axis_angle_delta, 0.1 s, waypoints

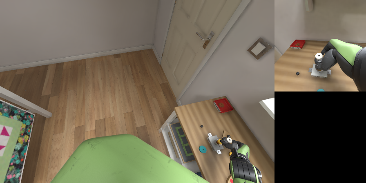R 427 -353 120, 45 30 -84, 55 -84 0, 19, tips 15 24 125, 15 71 125, 6 45 63, -11 43 55. Base. Camera 108 34 789, 44 26 -86, 51 -86 0

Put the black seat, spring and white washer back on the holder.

position: 0.0 0.0 0.0; rotation: -0.12 -0.29 -0.95 0.2; gripper: 0.3; thumb: 0.1 1.5 -0.3; index: 0.3 -1.4 -0.3; middle: 0.0 -0.1 0.1; ring: 0.0 0.0 0.0
base: 0.0 0.0 0.0
